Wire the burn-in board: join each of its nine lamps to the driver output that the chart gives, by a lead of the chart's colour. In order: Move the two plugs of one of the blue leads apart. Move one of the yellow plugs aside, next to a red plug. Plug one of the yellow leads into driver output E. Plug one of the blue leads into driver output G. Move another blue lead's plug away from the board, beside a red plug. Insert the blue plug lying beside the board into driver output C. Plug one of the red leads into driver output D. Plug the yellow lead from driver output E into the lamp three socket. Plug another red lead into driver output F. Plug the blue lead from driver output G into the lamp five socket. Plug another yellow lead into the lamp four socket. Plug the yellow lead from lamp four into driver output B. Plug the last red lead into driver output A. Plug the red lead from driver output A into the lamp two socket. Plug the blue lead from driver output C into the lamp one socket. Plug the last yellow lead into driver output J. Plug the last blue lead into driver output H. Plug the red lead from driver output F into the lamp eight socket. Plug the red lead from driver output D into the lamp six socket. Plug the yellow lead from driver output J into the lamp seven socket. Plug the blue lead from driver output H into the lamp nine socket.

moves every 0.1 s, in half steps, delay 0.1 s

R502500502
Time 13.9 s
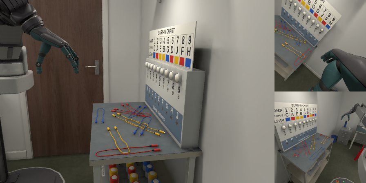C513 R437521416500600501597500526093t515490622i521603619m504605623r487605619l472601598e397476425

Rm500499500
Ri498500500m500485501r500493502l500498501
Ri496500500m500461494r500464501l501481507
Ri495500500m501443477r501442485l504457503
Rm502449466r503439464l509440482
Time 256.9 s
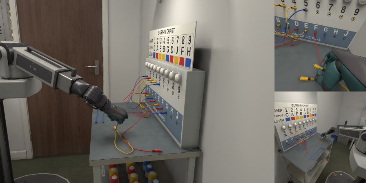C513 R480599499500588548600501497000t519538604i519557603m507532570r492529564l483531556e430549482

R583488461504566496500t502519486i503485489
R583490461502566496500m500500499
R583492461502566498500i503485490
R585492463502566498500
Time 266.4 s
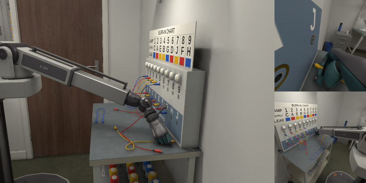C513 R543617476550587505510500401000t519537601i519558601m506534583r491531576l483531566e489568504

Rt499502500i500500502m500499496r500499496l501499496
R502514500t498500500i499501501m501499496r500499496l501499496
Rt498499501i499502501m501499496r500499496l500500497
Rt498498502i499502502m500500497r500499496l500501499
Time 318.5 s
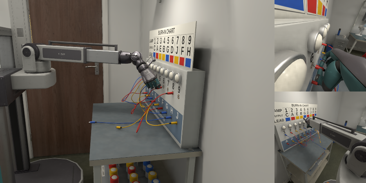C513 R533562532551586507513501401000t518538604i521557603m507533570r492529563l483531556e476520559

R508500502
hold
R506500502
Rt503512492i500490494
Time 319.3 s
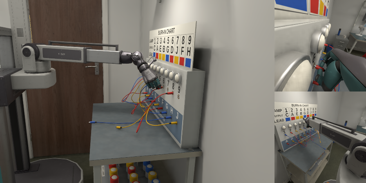C513 R534562532551585507513500401000t517538604i520558604m507533570r492529563l483531556e477520559

Rt504519486i503484489
Rt504521484i504483487
hold
hold
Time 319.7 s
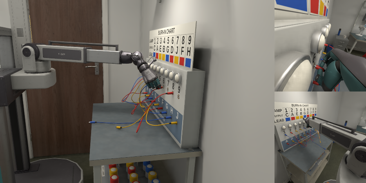C513 R534562532551585507513500401000t517538604i519557604m507533570r492529563l483531556e477520560

hold
R502500498
R502498498
hold
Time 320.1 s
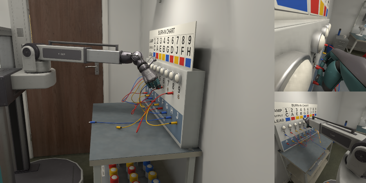C513 R534562532551585507513500401000t517538604i519557604m507533570r492529563l483531556e477520560

R504496498
R504496498
R504496498
R504496498
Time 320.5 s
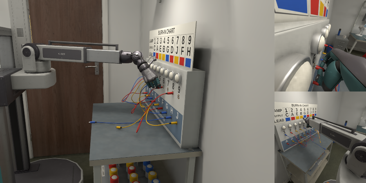C513 R534561532551586507513500401000t517538604i519558604m507533570r492529563l483531556e477519560

hold
hold
R504498500
hold
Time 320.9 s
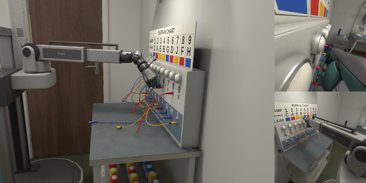C513 R534561532551586507513500401000t517538604i519558604m507533570r492529563l483531556e477519559

hold
hold
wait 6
R508496500i504482486
R510494502t505522483
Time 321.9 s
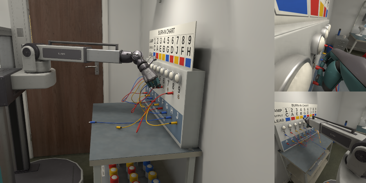C513 R534561532551586507513500401000t517538604i519558604m507533570r492529563l483531556e477519560

R512496502
R512498502i504482485
R514498502
R516500502
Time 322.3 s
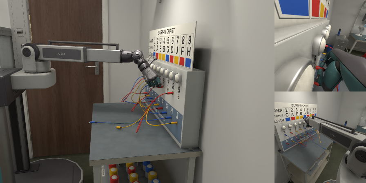C513 R535560533551586507513500401000t517538604i519558604m507533570r492529563l483531556e478518560

R518502501
R516502502
hold
hold
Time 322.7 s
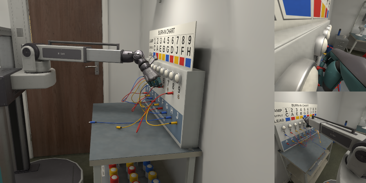C513 R536560533551586507513500401000t516538604i519558604m507533570r492529563l483531556e479518560

hold
hold
hold
Rt505521485i504483487
R504502500t503511493i502491494
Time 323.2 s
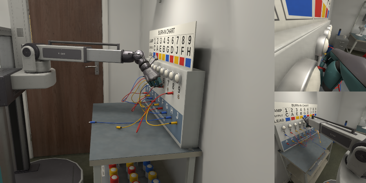C513 R536560533551586507513500401000t517538604i519557603m507533570r492529563l483531556e480518560

R500502500500500502500t500499500i501500500r500500499l500500499
R496504496500496504500i500501500r500500501l500500501
R492506496498492506500t499499500r500500501l500500501
R488508494498492508500t499499500i499502501r499500500l500500501
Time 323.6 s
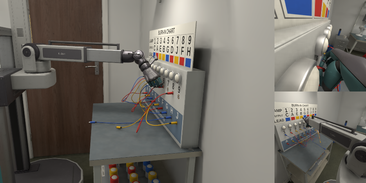C513 R536560533550586508514501401000t517537604i520558603m507533570r493529563l482531556e479518560

R490508494498494506500t499498500r500500499
R494506496498496504500t499494501i499505501m500500502r500500501l500500501
Rt499493500i498506501m500501508r500500505l501500505
Rt500494499m499501511r499501509l500501509
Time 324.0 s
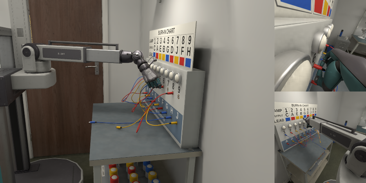C513 R534562532546588509519500402000t517534605i519561604m507533570r492529564l482530557e477518558

Rt501503499i500497499m499504514r499503512l500502513
hold
Ri501495499
Rt501504500i501495499
